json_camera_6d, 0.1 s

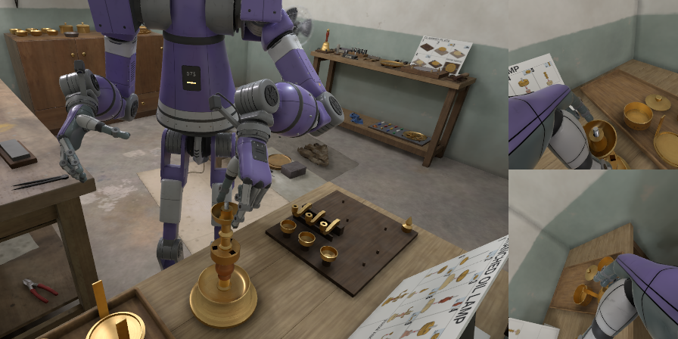R -312 -36 683, 82 53 -23, -56 65 -51, 96, tips 15 -12 123, 21 106 124, 4 106 125, -13 107 122. L -48 74 623, -44 85 29, -41 -48 78, 42, tips 15 -7 125, 15 -86 125, 7 -43 74, -10 -40 66. Base. Camera 1365, 7 -87 -49
{"right": {"position": [-0.312, -0.036, 0.683], "rotation": [0.123, -0.546, -0.829, -0.562, 0.650, -0.512], "gripper": 0.096, "thumb": [0.015, -0.012, 0.123], "index": [0.021, 0.106, 0.124], "middle": [0.004, 0.106, 0.125], "ring": [-0.013, 0.107, 0.122]}, "left": {"position": [-0.048, 0.074, 0.623], "rotation": [-0.799, -0.217, -0.560, -0.414, -0.476, 0.776], "gripper": 0.042, "thumb": [0.015, -0.007, 0.125], "index": [0.015, -0.086, 0.125], "middle": [0.007, -0.043, 0.074], "ring": [-0.010, -0.040, 0.066]}, "base": [0.000, 0.000, 0.000]}

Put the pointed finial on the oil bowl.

{"right": {"position": [-0.312, -0.036, 0.683], "rotation": [0.123, -0.546, -0.828, -0.562, 0.650, -0.512], "gripper": 0.096, "thumb": [0.015, -0.012, 0.123], "index": [0.021, 0.106, 0.124], "middle": [0.004, 0.106, 0.125], "ring": [-0.013, 0.107, 0.122]}, "left": {"position": [-0.033, 0.055, 0.619], "rotation": [-0.800, -0.218, -0.560, -0.414, -0.475, 0.776], "gripper": 0.045, "thumb": [0.015, -0.005, 0.125], "index": [0.015, -0.088, 0.125], "middle": [0.007, -0.044, 0.073], "ring": [-0.010, -0.040, 0.066]}, "base": [0.000, 0.000, 0.000]}
